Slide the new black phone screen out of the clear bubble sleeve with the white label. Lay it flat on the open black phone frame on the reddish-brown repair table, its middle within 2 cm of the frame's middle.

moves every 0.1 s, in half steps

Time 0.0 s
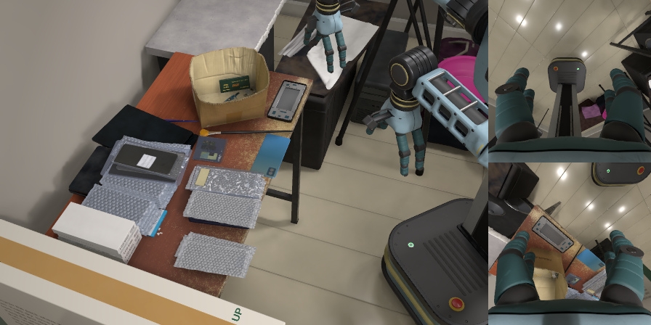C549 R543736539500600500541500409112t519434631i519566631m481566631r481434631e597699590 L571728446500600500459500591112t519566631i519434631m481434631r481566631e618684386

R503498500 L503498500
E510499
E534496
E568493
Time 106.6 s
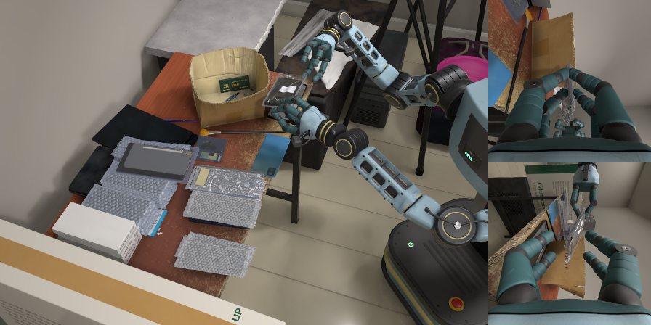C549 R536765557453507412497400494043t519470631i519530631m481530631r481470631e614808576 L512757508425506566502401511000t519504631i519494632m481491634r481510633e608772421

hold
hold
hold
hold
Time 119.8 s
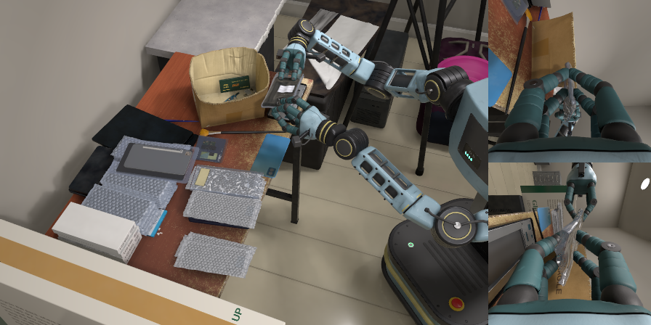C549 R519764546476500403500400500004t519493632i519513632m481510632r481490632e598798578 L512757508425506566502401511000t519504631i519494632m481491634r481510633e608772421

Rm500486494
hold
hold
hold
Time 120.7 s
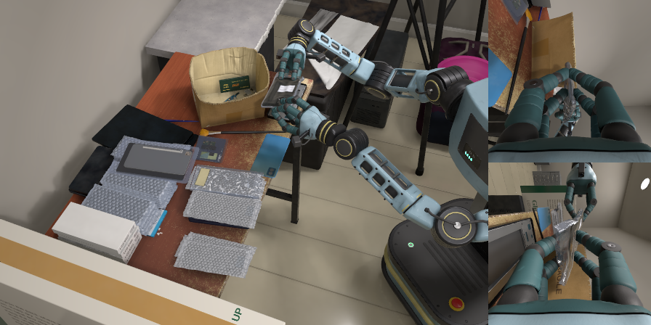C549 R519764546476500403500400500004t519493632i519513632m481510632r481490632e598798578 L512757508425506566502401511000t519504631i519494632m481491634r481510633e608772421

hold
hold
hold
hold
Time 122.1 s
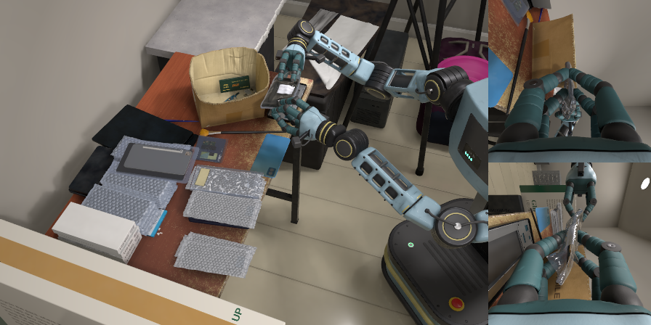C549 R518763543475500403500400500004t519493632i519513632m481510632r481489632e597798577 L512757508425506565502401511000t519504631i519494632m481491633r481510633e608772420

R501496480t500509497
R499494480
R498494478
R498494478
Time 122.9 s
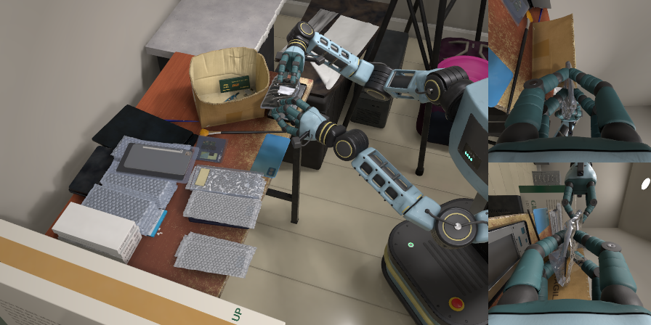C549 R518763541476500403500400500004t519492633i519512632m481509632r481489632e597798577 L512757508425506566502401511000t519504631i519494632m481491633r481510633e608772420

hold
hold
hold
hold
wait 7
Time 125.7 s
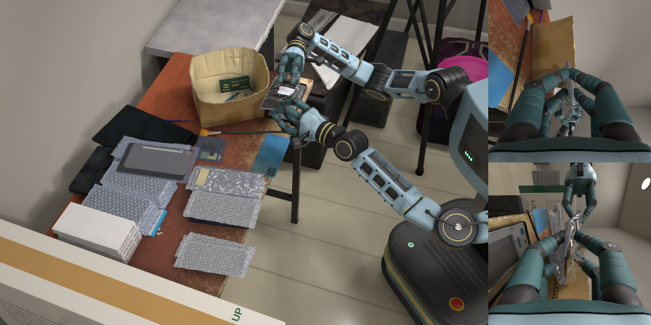C549 R518763540476500403500400500004t519493633i519513632m481510632r481489632e597798577 L512757507425506565502401511000t519504631i519494632m481491633r481510633e608772420

hold
hold
hold
hold
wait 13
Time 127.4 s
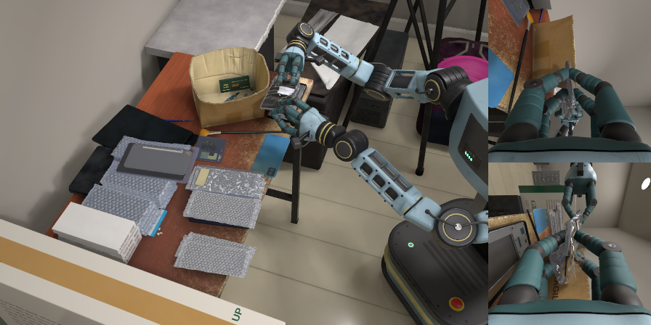C549 R518763540476500403500400500004t519493633i519513632m481510632r481489632e597798577 L512757507425506566502401511000t519504631i519494632m481491633r481510633e608772420

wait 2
R504498497498500500500t500510496i500487495m500488495r500512495 L502502498502500500500
R504500497496500501500t500514494i500481492m500482492r500518492 L502506498504500499500
R504500499494500501500t499517492i500476489m500477488r500523489 L501512496506500499500
R502500500492500501500t499517491r500523488 L504516497508500499500
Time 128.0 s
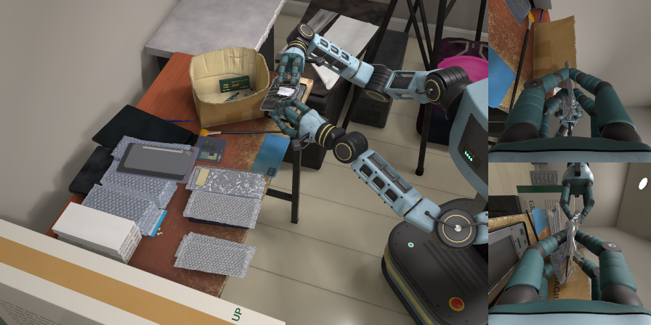C549 R518763540475498403500400502004t519494632i519513632m481509632r481490632e597799576 L512758507425505566502401510000t519504631i519494632m481491633r481510633e608773420

R502498500490500502500 L504518497508500499500
R502500500490500504500 L504518497508500499500
R502500500492500503500 L504514497508500499500
Ri500475488 L504510497t500486493i500521488m500526486
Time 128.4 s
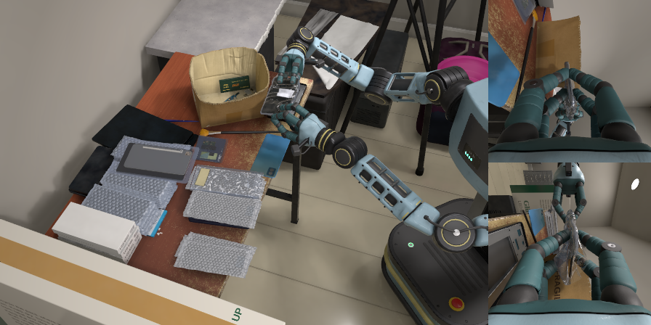C549 R518763540476493403502400507003t519495632i519514633m481509632r481490632e597801574 L512761506425502566501400505000t519504631i519494632m481491633r481510633e609776420

Lt500493495i500513492m500518490r500482490
R504498499498500500500 Lt500506499i500498497m500502496r500498496
Lt500515500i500488499m500490498r500508498
Lt500514500i500486500m500488498r500509498
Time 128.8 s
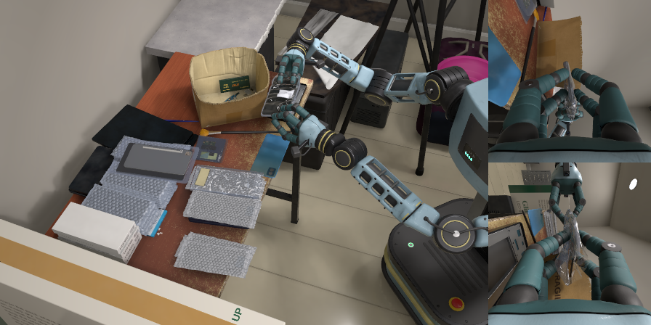C549 R518763540476491403502400508003t519495632i519514633m481509632r481490632e597802574 L512762506425502566501400504009t519513631i519489630m481488631r481513631e609777420

L502498500m500488499r500510499
Lt500504500m500494500r500505500
Lm500498500
hold
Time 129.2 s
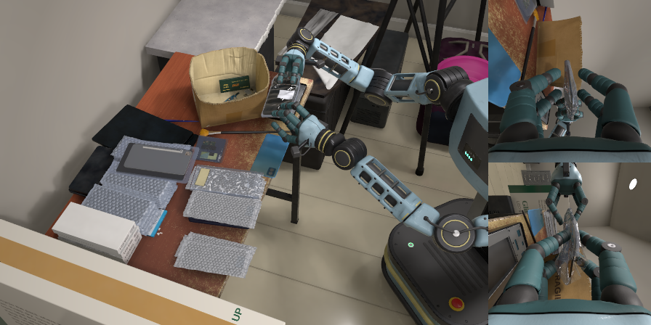C549 R518763540476491403502400508003t519495631i519514633m481510632r481490632e597802574 L512762506425502566501400504024t519520631i519480631m481479631r481521631e609777420

hold
hold
hold
hold
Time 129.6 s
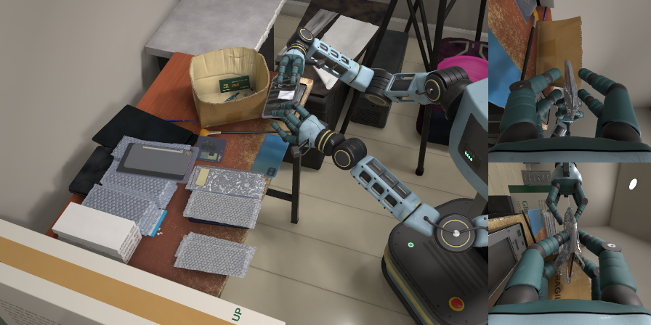C549 R518763540476491403502400508003t519495631i519514633m481510632r481490632e597802574 L512762506425502566501400504024t519520631i519480631m481479631r481521631e609777420

hold
hold
hold
hold
hold
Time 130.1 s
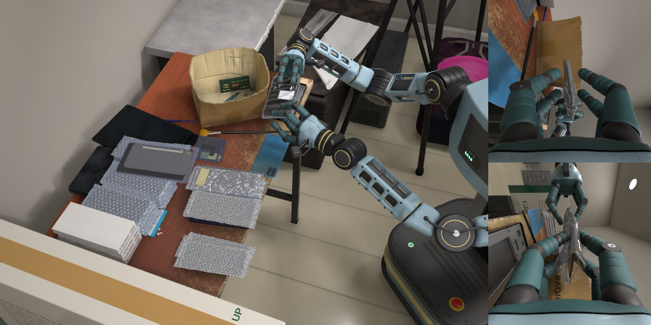C549 R518763540476491403502400508003t519495631i519514633m481510632r481490632e597802574 L512762506425502566501400504024t519520631i519480631m481479631r481521631e609777420

hold
hold
hold
hold
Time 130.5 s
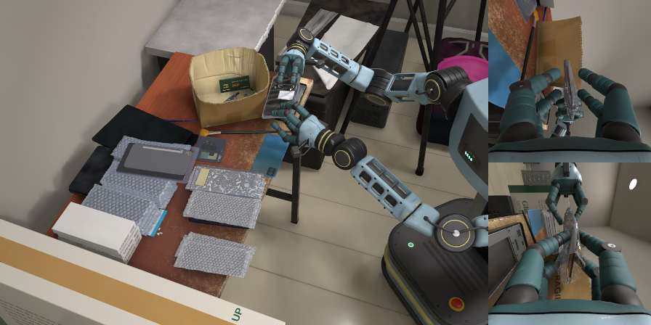C549 R518763540476491403502400508003t519495631i519514633m481510632r481491632e597802574 L512762506425502566501400504024t519520631i519480631m481479631r481521631e609777420

hold
hold
Rt500515493
hold
hold
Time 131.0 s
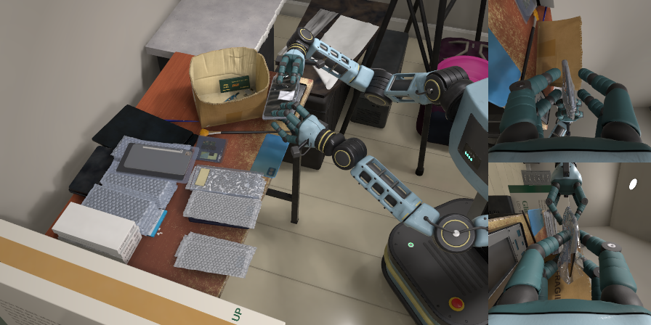C549 R518763540476491403502400508003t519495631i519514633m481510632r481490632e597802574 L512762506425502566501400504024t519520631i519480631m481479631r481521631e609777420

hold
hold
hold
hold
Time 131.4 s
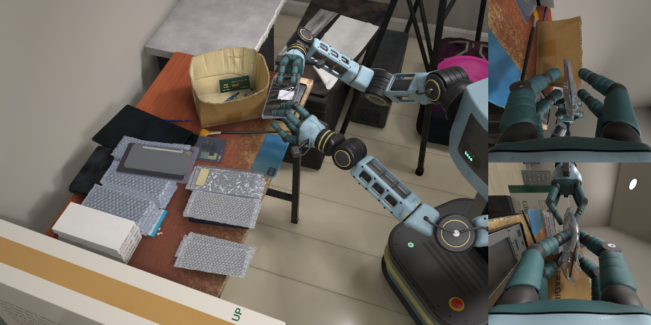C549 R518763540476491403502400508003t519495631i519514633m481510632r481491632e597802574 L512762506425502566501400504024t519520631i519480631m481479631r481521631e609777420

hold
hold
hold
hold
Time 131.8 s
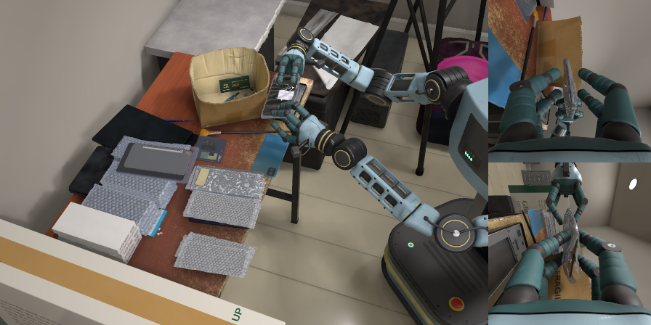C549 R518763540476491403502400508003t519495631i519514633m481510632r481491632e597802574 L512762506425502566501400504024t519520631i519480631m481479631r481521631e609777420

hold
hold
hold
hold
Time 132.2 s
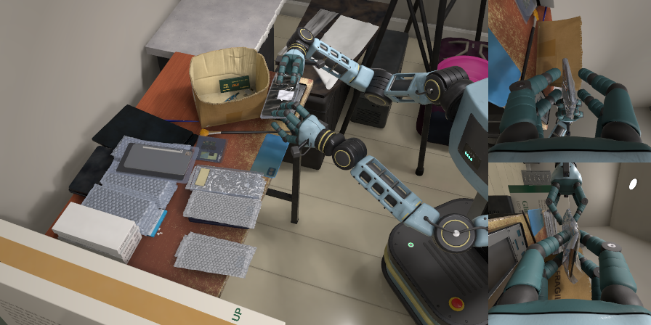C549 R518763540476491403502400508003t519496631i519514633m481510632r481491632e597802574 L512762506425502566501400504024t519520631i519480631m481479631r481521631e609777420

hold
hold
hold
hold
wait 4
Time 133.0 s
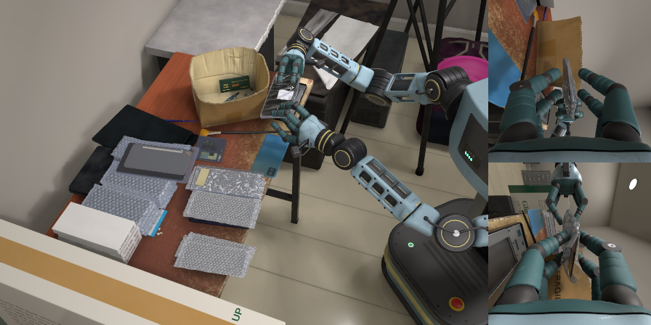C549 R518763540476491403502400508003t519496631i519514633m481510632r481491632e597802574 L512762506425502566501400504024t519520631i519480631m481479631r481521631e609777420

hold
hold
hold
hold
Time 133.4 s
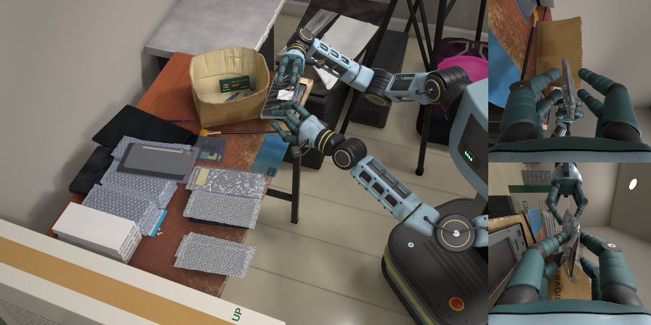C549 R518763540476491403502400508003t519496631i519514633m481510632r481491632e597802574 L512762506425502566501400504024t519520631i519480631m481479631r481521631e609777420

hold
hold
hold
hold
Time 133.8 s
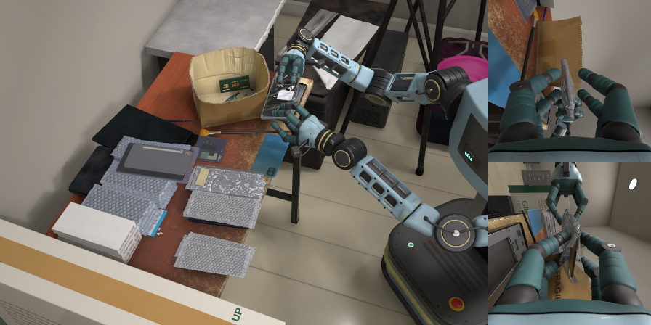C549 R518763540476491403502400508003t519496631i519514633m481510633r481491631e597802574 L512762506425502566501400504024t519520631i519480631m481479631r481521631e609777420

hold
hold
hold
hold
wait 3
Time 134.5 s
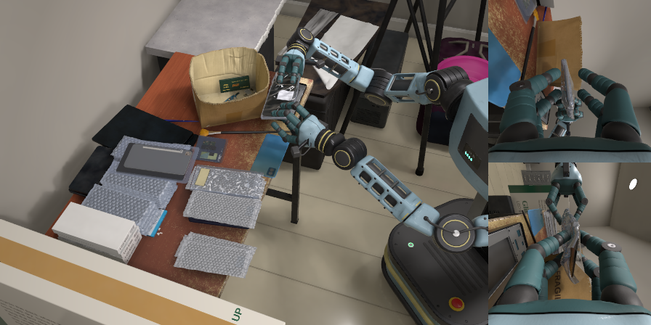C549 R518763540476491403502400508003t519496631i519514633m481511633r481492631e597802574 L512762506425502566501400504024t519520631i519480631m481479631r481521631e609777420

L504502497503502493500t500496500i500505500m500504500r500495500
L501504496506504487500
L501506496507506483500t500496500m500504500r500495500
L499506494505506483500i500503499m500503499r500497499
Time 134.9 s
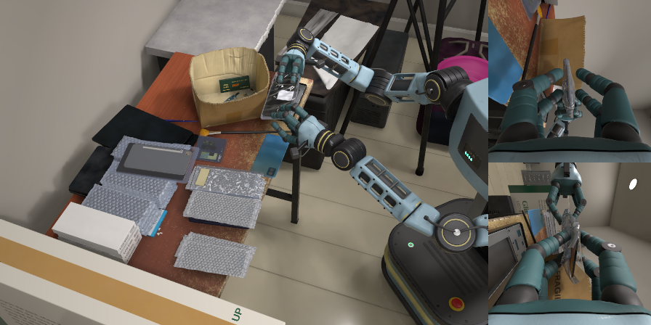C549 R518763540476491403502400508003t519496631i519514633m481511633r481492631e597802574 L512763506426505567495400502016t519516631i519484631m481483631r481516631e609775419

Rr500520490 L501502496504504489500t500494498i500510497m500511497r500490497
Lt500498499i500504499m500504499r500495499
Lt500493497i500510496m500510496r500489496
Lt500498502i500501502m500501502r500499502
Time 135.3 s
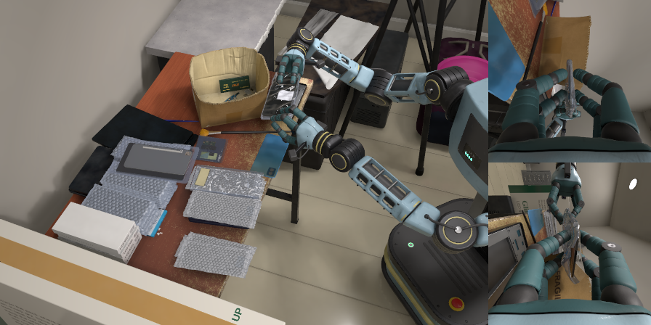C549 R518763540476491403502400508003t519496631i519514633m481511633r481492631e597802574 L511763506428507569490400500005t519512629i519490629m481489629r481510629e608773418

Lt500499502r500499502
Lt500499502i500499503m500496502r500504501
Lt500496500i500503501
Lt500495500i500505500r500503500
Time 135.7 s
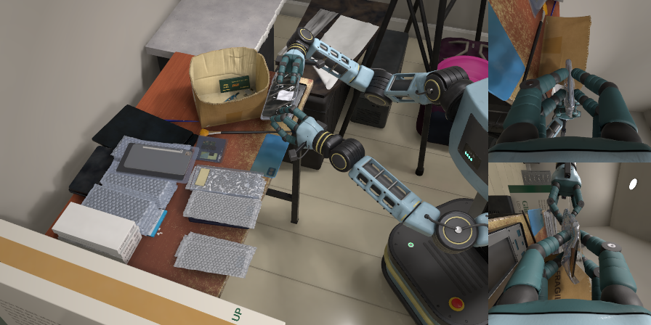C549 R518763540476491403502400508003t519496631i519514633m481511633r481492631e597802574 L512763506428507569490400500001t519509631i519491631m481487631r481512631e608773418

Lt500495500i500505500
Lt500495500i500505500
Lt500494499i500506499
Lt500497499i500505498m500504499r500497499
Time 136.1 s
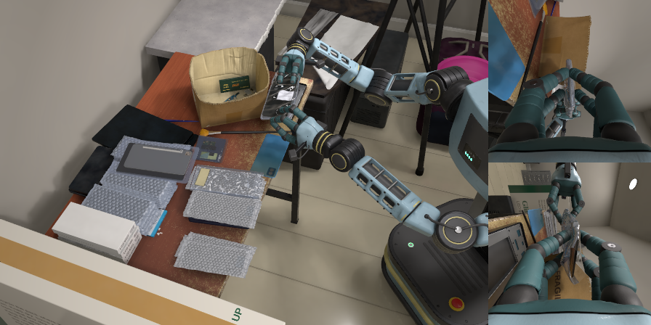C549 R518763540476491403502400508003t519496631i519514633m481511633r481492631e597802574 L512763506428507569490400500000t519505632i519493633m481485631r481513631e608773418

Lt500492496i500513494m500512496r500489496
Lt500493496i500512494m500511496
Lt500487493i500520489m500516493r500485493
Lt500484491i500525485m500521489r500480490
hold
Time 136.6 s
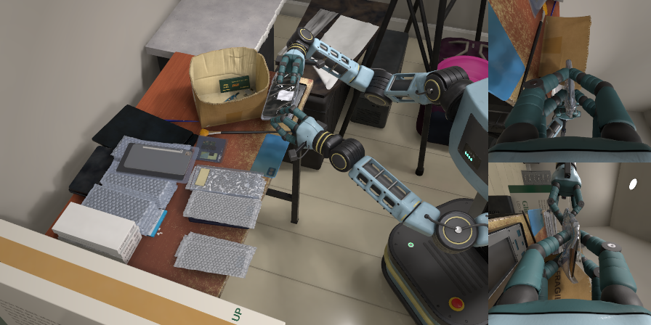C549 R518763540476491403502400508003t519496631i519514633m481511633r481492631e597802574 L512763506428507569490400500000t519505631i519494632m481490630r481510630e608773418

Rt499513494i500476489m500478489r500518491
Rt499510496i500480492m500482492r500514494
Rt499508496i500483493m500485493r500512495
Rt499507497i500485494m500487494r500510496
Rt499506497i500487495m500489495r500508497
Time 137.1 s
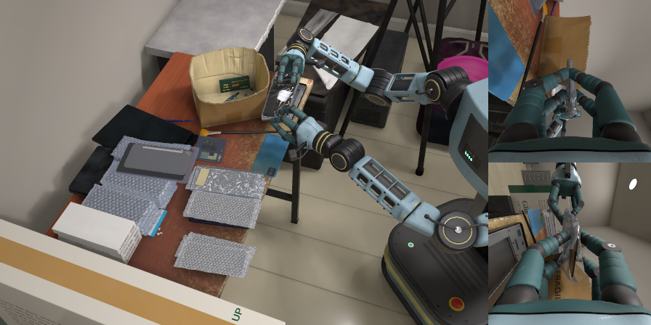C549 R518763540476491403502400508003t519495632i519515633m481511633r481491631e597802574 L512763506428507569490400500000t519504631i519494632m481490630r481510630e608773418

R501498496t499506498i500488496m500489496r500507498
R501498492t500505498i500489496m500490496r500506498
R500498490i500490496m500491496
R500498488m500492497r500506498 Lm500520490
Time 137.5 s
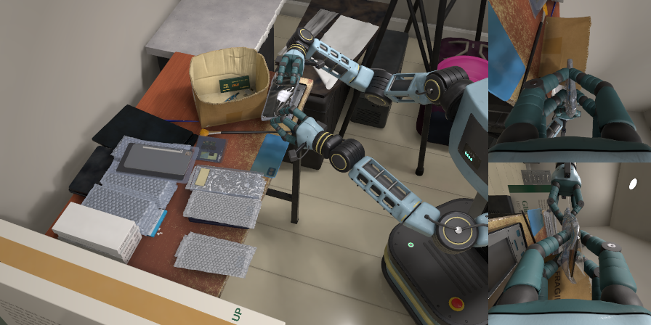C549 R518763540475491403502400508004t519495632i519515633m481511633r481490632e597802574 L511763505428507569490400500000t519504631i519494632m481490630r481510630e608773418

R500498488t499505498 L504498501
R500498488r500505498
R500498486t499504499i500491497
R500498486
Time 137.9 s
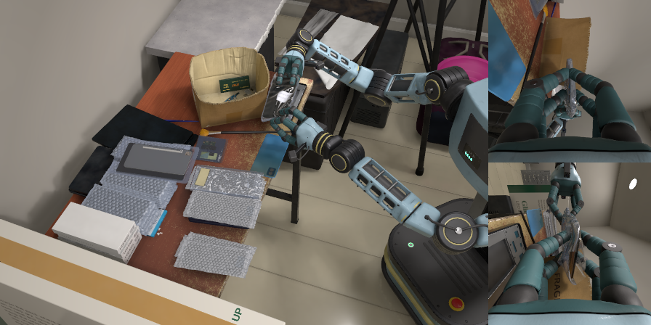C549 R517763539476491403502400508004t519495632i519515633m481511633r481490632e597802574 L511763505428507569490400500000t519504631i519494632m481490630r481510630e608773418

R500498486
R500498486m500493497
R500498486
R500498486
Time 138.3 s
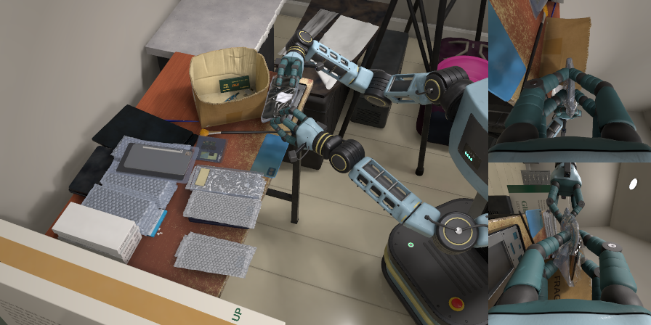C549 R517763537476491403502400508004t518495632i519515633m481511632r481490632e597802573 L511763505428507569490400500000t519504631i519494632m481490630r481510630e608773418

R500498486
R500498486
R500498486
R500498486
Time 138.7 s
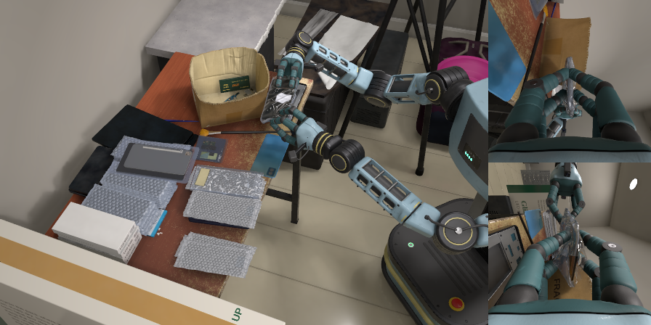C549 R517763536476491403502400508004t518495632i519515633m481511632r481490632e596802573 L511763505427507569490400500000t519504631i519494632m481490630r481510630e608773418

R499498484
R499498484
R499498484m500493498
R499500484
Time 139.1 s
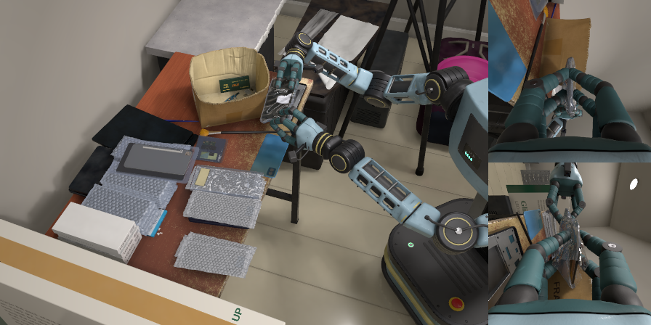C549 R516763534476491403502400508005t518495632i519515633m481511632r481490632e596803572 L511763505427507568490400500000t519504631i519494632m481491630r481510630e608773418

R499500484
R500498486
R500498486
R500498486
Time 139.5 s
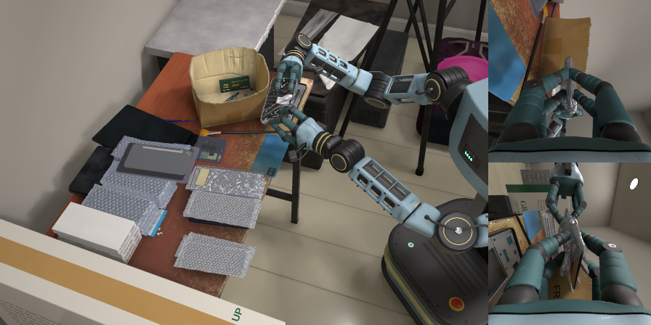C549 R516763533475491403502400508005t518494632i519515633m481511633r481490632e596803572 L511763505427507568490400500000t519504631i519494632m481490630r481510630e608773418

hold
hold
hold
hold
hold
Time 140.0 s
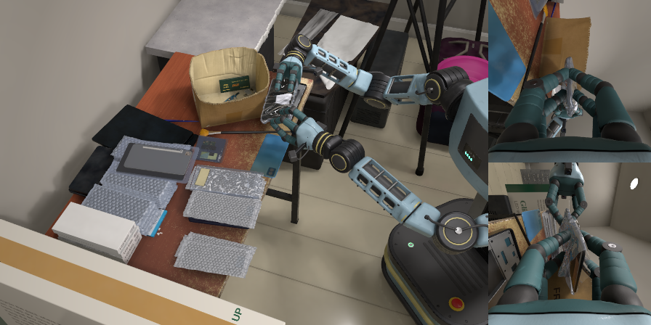C549 R516763532475491403502400508005t518494632i519515633m481511633r481490631e596803572 L511763505427507568490400500000t519504631i519494632m481490630r481510630e608773418

hold
R503498495
hold
hold
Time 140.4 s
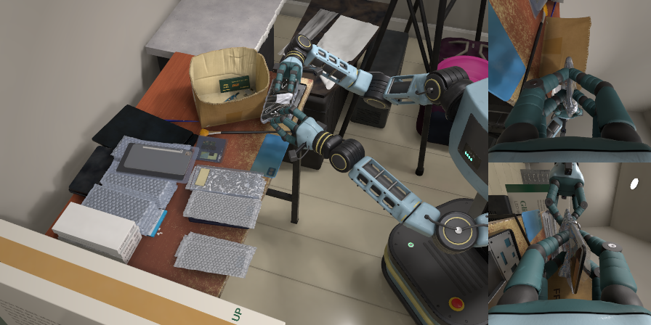C549 R516763532475491403502400508005t518494632i519515633m481511633r481490631e596803572 L511763505428507569490400500000t519504631i519494632m481490630r481510630e608773418

hold
hold
hold
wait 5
Rt500508496i500486495m500488495r500510496 Lt500485492i500524486m500519490
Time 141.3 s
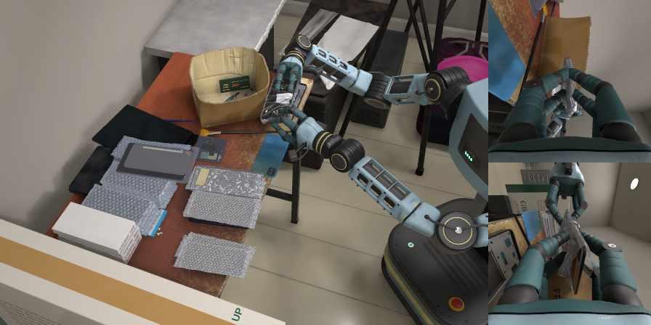C549 R516763532475491403502400508005t518494633i519515633m481511633r481490631e596803572 L511763505428507569490400500000t519504631i519494632m481490630r481509630e608773418

Rt500512494i500480492m500481492r500516493 Lt500486493i500523487r500482491
Rt500516491i500474487m500476487r500521489 L505498503t500493495i500515491m500513493r500488494
Rr500521489 L505498505t500506499i500499497m500500498r500501499
Lt500514500i500487499m500491500r500510501
